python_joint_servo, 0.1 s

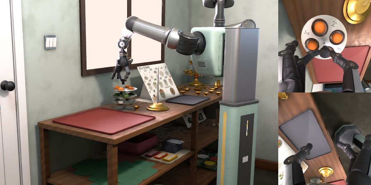R joints 127 59 -132 107 -76 15 -47, 489 -386 201, -1 0 -100, -100 0 1, 69, tips 0 -44 145, 23 102 129, 0 43 146, -23 100 131. L joints 112 27 -123 70 -75 26 140, 648 266 214, 0 -1 -100, -99 -16 0, 24, tips 0 22 145, 23 -77 145, 0 -19 146, -23 -84 143. Torso joints 731. Base. Camera -1325 1564 532, 80 -58 -17, -59 -81 0
right.servo_j([2.216, 1.027, -2.302, 1.870, -1.331, 0.255, -0.815])
right.gripper.move(0.069)
right.move_thumb(0.000, -0.044, 0.145)
right.move_index(0.023, 0.102, 0.129)
right.move_middle(0.000, 0.043, 0.146)
right.move_ring(-0.023, 0.100, 0.131)
left.servo_j([1.954, 0.476, -2.155, 1.213, -1.300, 0.461, 2.438])
left.gripper.move(0.024)
left.move_thumb(0.000, 0.022, 0.145)
left.move_index(0.023, -0.077, 0.145)
left.move_middle(0.000, -0.019, 0.146)
left.move_ring(-0.023, -0.084, 0.143)
torso.move(0.731)
base.move(0.000, 0.000, 0.000)

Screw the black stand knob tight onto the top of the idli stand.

right.servo_j([2.217, 1.028, -2.302, 1.872, -1.332, 0.256, -0.813])
right.move_index(0.023, 0.102, 0.130)
right.move_middle(0.000, 0.043, 0.147)
right.move_ring(-0.023, 0.103, 0.128)
left.servo_j([1.953, 0.449, -2.155, 1.216, -1.287, 0.469, 2.472])
left.gripper.move(0.009)
left.move_thumb(0.000, 0.006, 0.139)
left.move_middle(0.000, 0.005, 0.136)
left.move_ring(-0.023, -0.089, 0.140)
